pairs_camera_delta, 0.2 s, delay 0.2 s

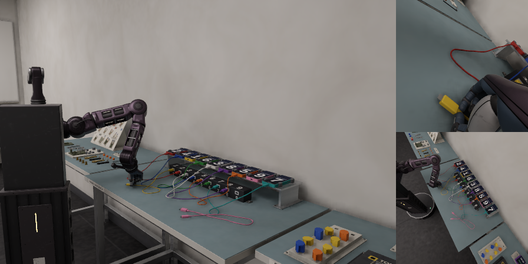R -335 282 1729, -1 99 17, 20 -16 97, 0, tips 14 29 90, 16 43 92, 5 36 62, -8 34 55, -18 33 50. Base. Camera 569, 1 -99 -17

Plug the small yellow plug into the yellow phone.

position x=+0 y=+1 z=+0 thumb thumb_x=+2 thumb_y=+16 thumb_z=-9 index index_x=+3 index_y=-15 index_z=-11 middle middle_x=+0 middle_y=+0 middle_z=-5 ring ring_x=-1 ring_y=+0 ring_z=-3 little little_x=+1 little_y=+0 little_z=-3 | base forward=+0 left=+0 turn_left=+0.0
